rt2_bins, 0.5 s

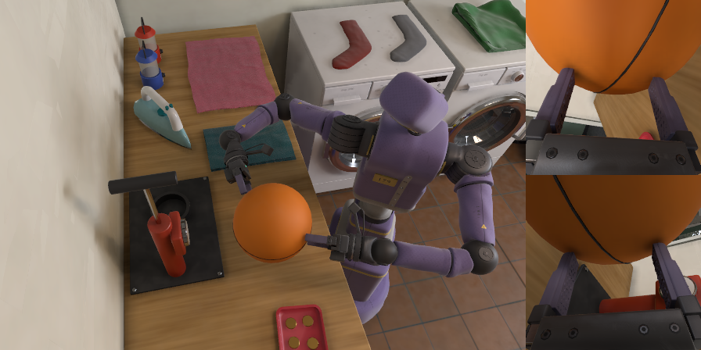R 279 -376 1017, 78 60 -18, 34 -17 92, 68. L 353 -174 1015, 11 -99 -13, -37 8 -93, 68. Camera 834 -152 1904, -57 -19 -80, -34 94 2

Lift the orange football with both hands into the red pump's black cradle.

0 104 90 129 118 130 111 0 106 87 124 126 130 130 0
